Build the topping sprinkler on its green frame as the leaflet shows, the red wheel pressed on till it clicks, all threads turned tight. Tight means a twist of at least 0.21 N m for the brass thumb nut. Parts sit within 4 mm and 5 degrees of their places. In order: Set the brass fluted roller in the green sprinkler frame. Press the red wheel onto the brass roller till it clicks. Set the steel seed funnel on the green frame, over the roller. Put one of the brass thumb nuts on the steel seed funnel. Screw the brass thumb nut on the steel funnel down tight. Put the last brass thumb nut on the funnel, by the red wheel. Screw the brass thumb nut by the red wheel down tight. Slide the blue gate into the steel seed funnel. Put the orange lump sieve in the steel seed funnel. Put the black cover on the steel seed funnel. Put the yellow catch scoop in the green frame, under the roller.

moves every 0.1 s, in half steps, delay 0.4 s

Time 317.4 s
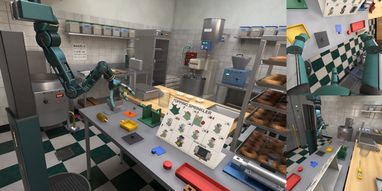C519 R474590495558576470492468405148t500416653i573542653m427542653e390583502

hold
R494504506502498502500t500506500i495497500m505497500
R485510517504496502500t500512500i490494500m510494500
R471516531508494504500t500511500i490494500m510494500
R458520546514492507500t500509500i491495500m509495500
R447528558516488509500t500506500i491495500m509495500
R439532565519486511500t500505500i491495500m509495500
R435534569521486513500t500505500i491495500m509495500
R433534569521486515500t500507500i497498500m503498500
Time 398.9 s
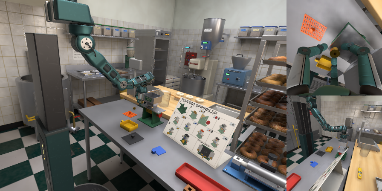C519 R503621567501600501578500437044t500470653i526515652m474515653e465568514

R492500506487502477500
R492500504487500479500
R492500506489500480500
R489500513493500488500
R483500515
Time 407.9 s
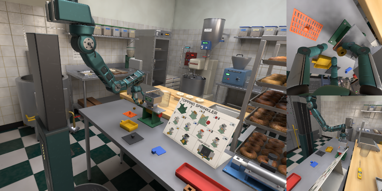C519 R497622565525596489575473439052t500470653i537521655m474515653e452576514

R494502538i500500501
R511500562i502501501
R503502574
R511504564i513507504
R537506530i512507504
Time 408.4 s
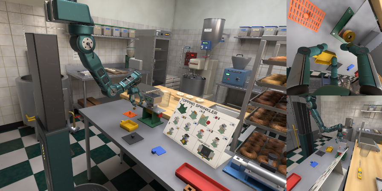C519 R493622560525596487574473439040t500470653i521512651m474515653e449579510

R536502492i503502501
R504498458
R487496439i498499499
R497498428
R491500438i488493497
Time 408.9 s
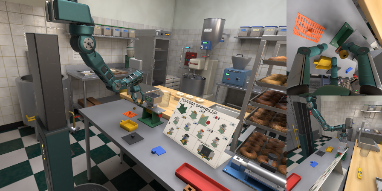C519 R498622571525596487574473439045t500470653i528516653m474515653e453573518

R465500470i487492496
R464500508i496498499
R494502540
R511500562i502501501
R503502574
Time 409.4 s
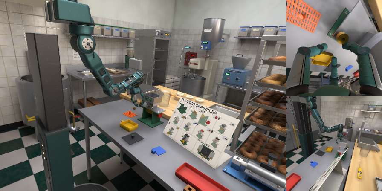C519 R494622557525596488575473439044t500470653i526515652m474515653e449580508

R513504561i513507505
R537504530i512507504
R534500492i503502501
R502498458
R487498437i498499499
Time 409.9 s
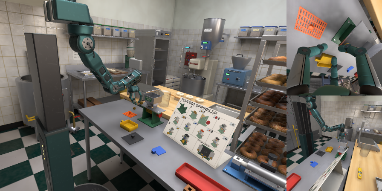C519 R494622570525596488574473439042t500470653i524514652m474515653e451575517

R499500428i496498499
R493502436i487493497
R465500470i486492496
R464500508i496498499
R494500538
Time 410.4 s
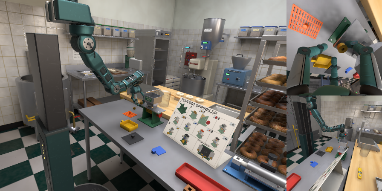C519 R498622561525596488575473439052t500470653i536521655m474515653e451578511

R511500562i502501501
R503502576
R509506566i512507505
R536508534i513507504
R536502494i504502501
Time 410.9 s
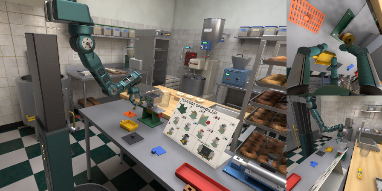C519 R493622561525596487574473439038t500470653i518511650m474515653e449580510

R504498458i500500499
R489498434
R499498426i497498499
R491502436i488493498
R465500472i487492497
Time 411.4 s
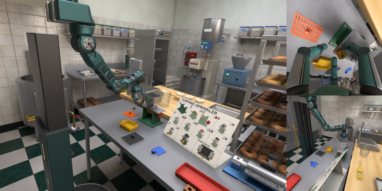C519 R498623568525596488575473439046t500470653i529517653m474515653e453575516

R466500508i496498499
R494500540
R509500562i502501501
R501500576
R506504580i512507505
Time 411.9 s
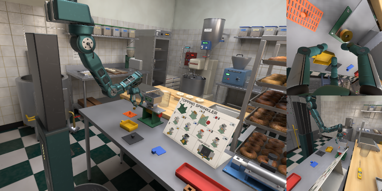C519 R493622557525596488575473439043t500470653i525514652m474515653e449580508

R532510547i515509505
R534506502
R506498458i501501500
R499496442i499499500
R522496459
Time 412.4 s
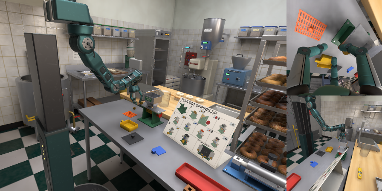C519 R496623572525596487574473439044t500470653i526515653m474515653e453574518

R535500480498494504500t500505500i496497498m505497500
R522498509503480512500t500504499i493496497m505497498
R511496520503470516500t500509497i490494496m511494496
R511494520505466516500t500513495i484491494m515492493
R506494510505474514500t500511496i488493496m511494496
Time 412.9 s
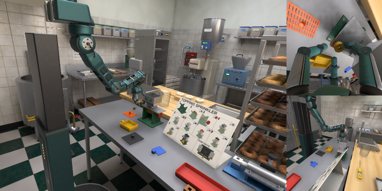C519 R500622563525596488575474440047t500470653i530517653m474515653e453576514

R502496502502488508500i493496498m506497498
Rt500507498m506496498
Rt500508498i493496498m508495497
Ri494497498m507496498
Rt500505499i497498499m504497499
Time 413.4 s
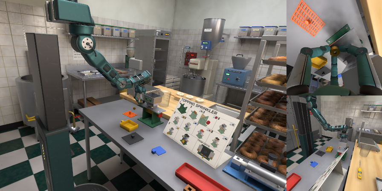C519 R503622567514599496590486459024t500479650i519511649m484509649e462568517

Rt500506498i496497498m506496497
Rt500512494i488493494m513492492
Ri487493494m514491492
R500498500500514500500t500515493i485491493m516490491
R500498500500528500500t500516493i484491492m517489490
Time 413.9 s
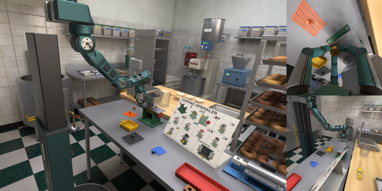C519 R503621567513599496590486459024t500479651i519511650m484509650e462568518

R500498502500534500500i483490491m518489489
R500498500500534500500t500516493i482490490m520488488
R500498500500534498500
R500498500500534498500t500517491i480489489m521487486
R498498502500526500500t500519490i480489488m521487486
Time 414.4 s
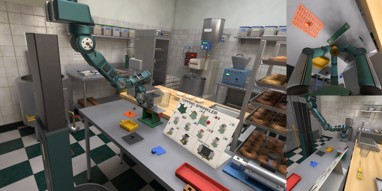C519 R503621567512599494582486445021t500482651i518511650m485509650e462569517

R498498502500518500500t500520489i479488488m522487485
R500498502500514500500t500521489i478488487m523486484
R500498502500512498500t500521488i478488486m523486483
R498498502500512498500t500522488i477487486m524485483
R498498502500512498500t500523487i476487485m525484481
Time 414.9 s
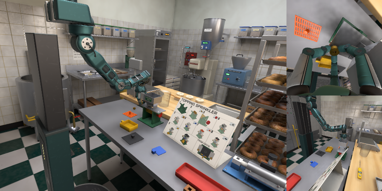C519 R503621567510599491567486427021t500481651i518510650m486508650e460571515

R500498502500508500500i475486484m526484480
Rt500524486i475486483m527483479
Rt500525485i474485482m528483478
R500500500500500500500t500526485i473485482m528482478
Rt500526484i472485481m529482477
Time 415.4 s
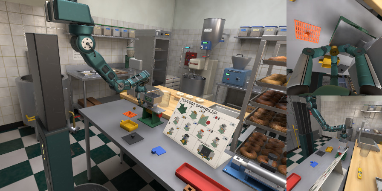C519 R503621567510599490559486421020t500481651i517510650m486508650e459572515

Rt500527483i472484480m530481475
Rt500528483i471484480m530481475
Ri471484479m530481474
Rt500519490i480489488m521486485
R500498504t500505498i495497498m506496497
R502498504498502498500t500499500i501500500m499500500
R500498504500500496500t500499500i501501500
R500500504500496498500
R500502502500492500500m501499499
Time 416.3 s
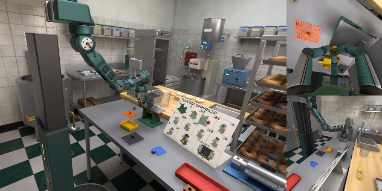C519 R503621567509599490560487421021t500480651i517510650m485508650e460571515

R500502502500482500500
R500502500500464500500m502499499
R498500500500450500500m503498499
R500500500498444500500
R500500500498450500500
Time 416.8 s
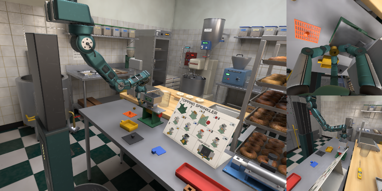C519 R503621567511599491565486425025t500479651i519511650m483510651e460571515

R500500500500470500500t500501499m503498498
Ri499499500m504498498
hold
Ri498499500m504498498
Rt500502499i496498499m505497498
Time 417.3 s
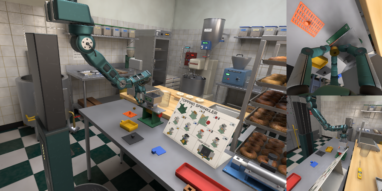C519 R503621567514599496590485459025t500479651i519511650m483510651e462568518

Rt500511495i486492493m515491492
Rt500520490i476486485m525485484
Rt500526485i469482476m532481475
R502498502500504500500i469482476
R502494502500518500500t500524486
R502492502500530500500
R502492502500536500500
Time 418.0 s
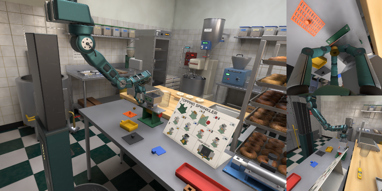C519 R503621567514599496590485459020t500482650i517510650m485509650e462568518

R502494502502536498500i468482476
R502494502502536498500
R502494500502534500500
R502494500500526500500
R500494498500518500500t500522487i470483477m534481473
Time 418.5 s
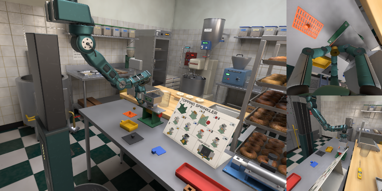C519 R503621567512599492578486439020t500482650i517510650m485509650e461570517

R500494498500516498500
R498496496500514498500
R498496496500514498500i471485478
R498496496500512500500i471485478m535480472
R498496496500508500500i471485478
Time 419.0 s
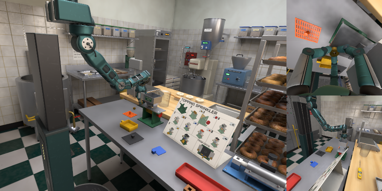C519 R503621568510599491565486425019t500483649i515509649m483510651e460571516

Ri471485478m534480473
Ri471485478
Ri471485478m534480472
Rt500515492i479490487m524486484
R498498496t500504499i495497498m506496498
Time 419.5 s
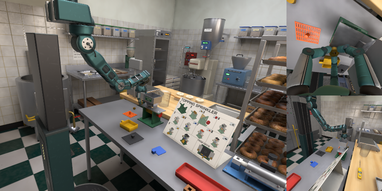C519 R503621568510599490559486420019t500483649i515509649m483510651e460571515

Rt500499500i501500500m499500500
R498500496500500500500t500499500
R498502496500498500500
R498502498500492500500
R498504498500482500500
R498502498498464500500
R498502496498448500500t500502499i498499499
R498500496500440500500
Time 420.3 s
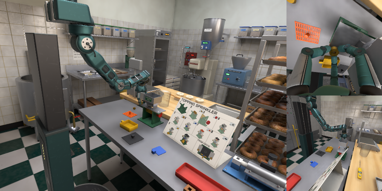C519 R503621568510599490561486422024t500480650i517510650m481511652e460571515

R500500498500446502500i498499499
R500498498500470502500i497498499
Rt500503499
R500500500t500503498i496498498
hold
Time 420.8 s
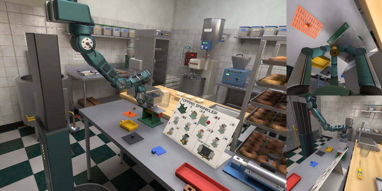C519 R503621567514599495588486456025t500480650i518510650m481511651e462568518

Rt500503498
Rt500501500i496497499m506497498
Rt500507498i488493495m515492493
R500498500500504500500t500511495i483490491m519489489
R500498500500516498500t500515493i480488488m521488487
R500498502500530498500t500517492i477487486m523487486
R500496502500534500500i477486485m523486485
R500496502500534500500t500520489i473484481m526485481
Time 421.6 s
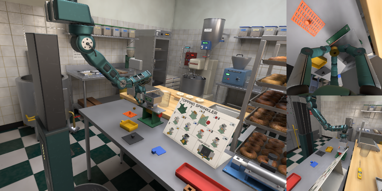C519 R503621567513599496590486458022t500481650i517510650m483510651e463568518

R502498502500536500500t500522487i469482476m529483478
R504498500502536498500t500523486i467480474m531482476
R502498498502536498500i468481474
R500498496500532500500i470482476m533481474
R498498496500520500500
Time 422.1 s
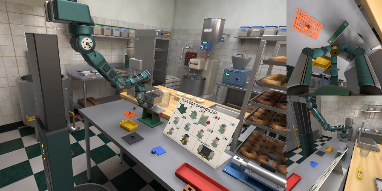C519 R503621567512599492576486436020t500483650i517510650m484509650e461570516

hold
hold
R498498498500500500500
hold
hold
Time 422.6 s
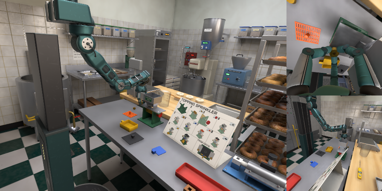C519 R503621568510599490558486420019t500483649i514508650m482510651e459571515

hold
R498498498500500500500
hold
hold
Rm535480472
Rt500518490i474486481m531482478
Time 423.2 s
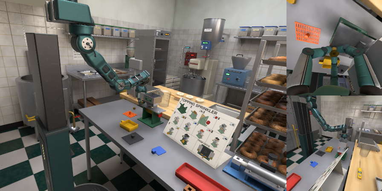C519 R503621568510599490559486421019t500484649i514508650m482510651e460571515

R498498498500504500500t500508496i488493494m514492493
R498498496500506500500t500499500i500500501m500500501
Rt500499500i501500500m499500500
Rt500499500
Rm500500499
R498500496
Rt500501499
